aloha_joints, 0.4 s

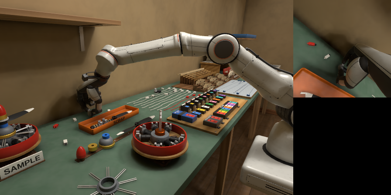R joints -27 48 53 -38 55 20, 814 336 5, 0 -6 -100, 100 5 -1, 13, tips 24 42 155, 25 92 157, 9 61 105, -14 57 94, -30 56 84. Torso joints 327. Base. Camera 111 821 334, 59 -76 -29, -79 -62 1
[-0.478, 0.843, 0.931, -0.662, 0.968, 0.350, 0.10, 0.024, 0.042, 0.155, 0.025, 0.092, 0.157, 0.009, 0.061, 0.105, -0.014, 0.057, 0.094, -0.030, 0.056, 0.084, 0.327, 0.000, 0.000, 0.000]

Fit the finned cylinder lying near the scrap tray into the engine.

[-0.478, 0.843, 0.931, -0.662, 0.968, 0.350, 0.04, 0.024, 0.045, 0.155, 0.025, 0.085, 0.157, 0.009, 0.062, 0.105, -0.014, 0.057, 0.093, -0.030, 0.056, 0.084, 0.327, 0.000, 0.000, 0.000]
